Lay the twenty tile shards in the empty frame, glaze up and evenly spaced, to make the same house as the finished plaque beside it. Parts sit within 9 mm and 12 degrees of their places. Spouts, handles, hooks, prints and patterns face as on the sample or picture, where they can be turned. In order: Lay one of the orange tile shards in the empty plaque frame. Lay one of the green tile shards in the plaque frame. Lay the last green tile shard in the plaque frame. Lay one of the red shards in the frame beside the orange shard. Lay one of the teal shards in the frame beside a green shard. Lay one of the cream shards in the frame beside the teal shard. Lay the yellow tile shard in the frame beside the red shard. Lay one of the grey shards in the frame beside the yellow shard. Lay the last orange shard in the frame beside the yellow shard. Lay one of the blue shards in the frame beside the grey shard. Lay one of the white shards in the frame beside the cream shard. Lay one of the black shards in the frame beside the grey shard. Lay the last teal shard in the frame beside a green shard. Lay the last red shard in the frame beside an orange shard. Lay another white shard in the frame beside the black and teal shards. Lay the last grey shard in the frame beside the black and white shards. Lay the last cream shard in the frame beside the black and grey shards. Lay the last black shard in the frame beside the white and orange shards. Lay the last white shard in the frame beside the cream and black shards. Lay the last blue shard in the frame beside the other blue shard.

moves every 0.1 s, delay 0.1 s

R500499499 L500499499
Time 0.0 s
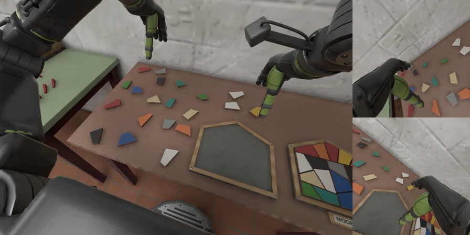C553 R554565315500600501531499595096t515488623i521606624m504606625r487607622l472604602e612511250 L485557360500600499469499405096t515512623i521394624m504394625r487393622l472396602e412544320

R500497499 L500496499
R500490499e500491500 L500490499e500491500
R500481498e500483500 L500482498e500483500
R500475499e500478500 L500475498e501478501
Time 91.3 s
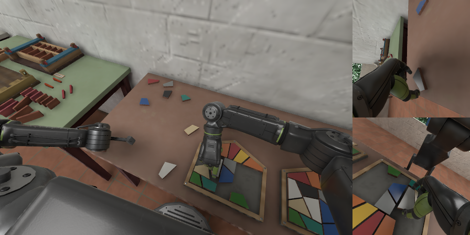C553 R538642298522597492467500405042t515508625i515586625m507545562r490542556l478542551e589581283 L418645325455589491517499402034t515487624i515420625m506457574r490460566l478460559e379564285

R500505499 L501503499500499500500
R501507499501499501500 L500504499
R501507499 L500505499
R501505499 L501507498
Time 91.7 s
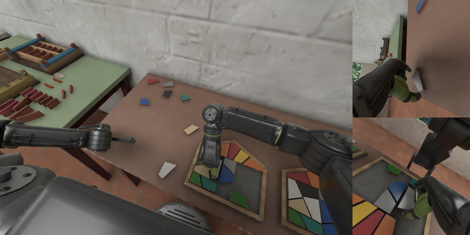C553 R538645299522597493468500405042t515508625i515586625m507545562r490542556l478542551e589582282 L418647325456589491518499402047t515495624i515411625m506457574r490460566l478460559e380565286

R500502499 L501509498
L500507499
R500500498 L500504499
hold
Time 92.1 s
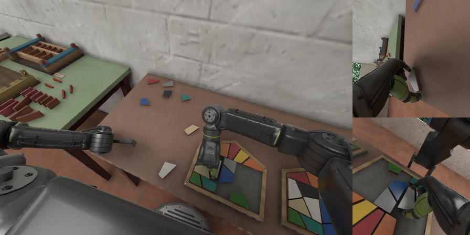C553 R538646299522597493468500405042t515508625i515586625m507545562r490542556l478542551e588582282 L418650325456589491518499402047t515496624i515411625m506457574r490460566l478460559e380567287

hold
R501498499
hold
hold
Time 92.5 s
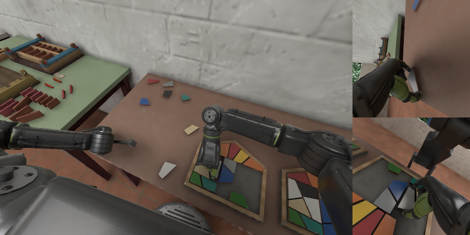C553 R538646298522597493468501405042t515508625i515586625m507545562r490542556l478542551e588583282 L418651325456589491518499402047t515496624i515411625m506457574r490460566l478460559e381567287

hold
Rt500507500i500493500 Lt500495500i500505500
Rt500501500i500499500
Rt500498500i500502500 Lt500495500i500505500
Rt500496500i500504500 Lt500496500i500501500
Ri500503500 Lt500497500i500504500
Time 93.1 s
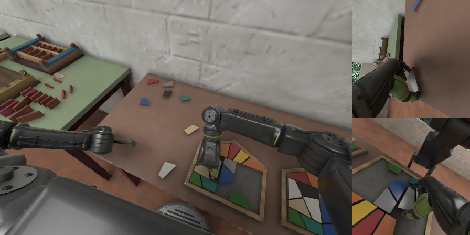C553 R538646298522597493468500405045t515506625i515588625m507545562r490542556l478542551e588583282 L418651325456589491518499402041t515492624i515415625m506457574r490460566l478460559e381567287

Lt501492500i501509500m500500498r500500498l501500499
Rm500499505r500500503l501498503 Lt501487499i501515499m500500497r500500497l501500497
R501500499m500498507r500499503l501497504 Lt501486499i501515499m500500497
R500499499498500501500t500499500m500499508r500498507l500498504 L501495499t501485499i501515499m500500497r500500497
R499497500494500502500m499500506r500500504l501498503 L501487499i501516499m500500497r500500497l500500498
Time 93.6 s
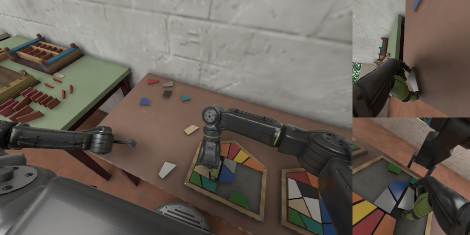C553 R538646299522597493468501405048t515504625i515591625m507544566r490542558l478540553e588583282 L418651325456589491518499402039t515491624i515417625m506457571r490460563l479460557e381567287

R499496501491500503500m499500505r500499503l501498503 L502478503t500485499m500500497l500500498
R499496501491500503500r500500502l501499503 L505473510m500500497r500500497l500500498
R499497498493500502500m500500502 L511477521m500500497l500499498
R499498494r500500502 L517486535m500500497r500499497l500499498
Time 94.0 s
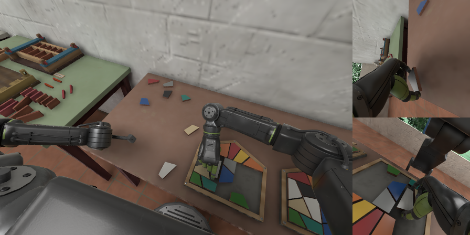C553 R537645299518597482468488406048t515503625i515591625m506543573r490541563l479538557e585584283 L419643327456589491518499402039t515491624i515417626m507456568r490460560l479460555e380564286

R499499491r500500502l500500501 L522493546e520512529
R499499490 L525496553m500499498l500499498
R499499491l500501501 L525497552m500499498r499499499
R499499492r500500501 L523498546
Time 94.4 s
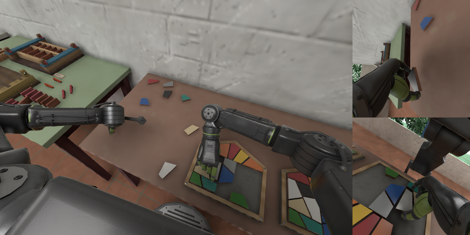C553 R537645296517596479468486406049t515502625i515591625m506544574r490541565l479538559e586585282 L428640346456589490518499402039t515491624i515417626m507456565r490459558l478459552e387569297

R499499494t501501500 L517498535
R500499496 L511498523r500499499
R500498498 L506498512
R501496500
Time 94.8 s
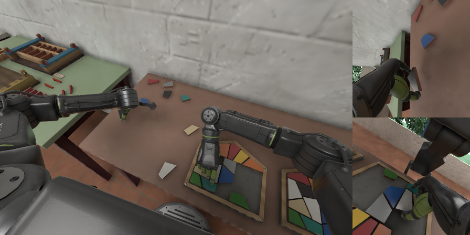C553 R536645294517596479468486406049t515503625i515591625m506544574r490541566l479539559e586585281 L435640362456589490518498402040t515491624i515417626m507455563r490458557l478458551e396573305

R501493500
R501491500
R501489499e502490504 L501499499
R501486499e503484506 Le501498502
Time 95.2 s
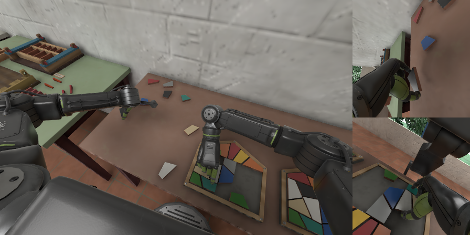C553 R536643294517596479468486406049t515503625i515591625m506544574r490541566l479539559e587584282 L436640363456589491518499402040t515491624i515417626m507455563r490458556l478458551e397574306

R501488499e502485505
hold
hold
R500499499
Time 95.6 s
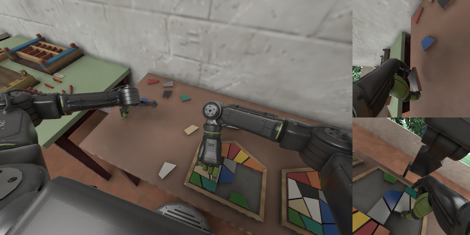C553 R536639294517596480469486406049t515503625i515591625m506544574r490541566l479539559e588579283 L436640363456589491518499402040t515491624i515417626m507455563r490458556l478458551e397573307

hold
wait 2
B502506495
B506516487
B511527478
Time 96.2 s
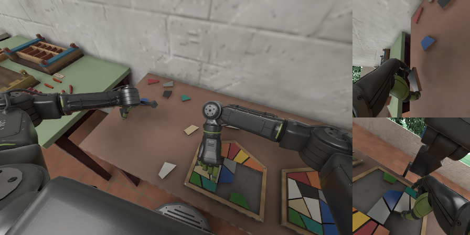C553 R536638294517596480468486406049t515503625i515591625m506544574r490541566l479539559e587579284 L436639364455589491518499402040t515491624i515417626m507455563r490458556l478458551e397573307

B515537470
B518545463
B520550459
B522552456
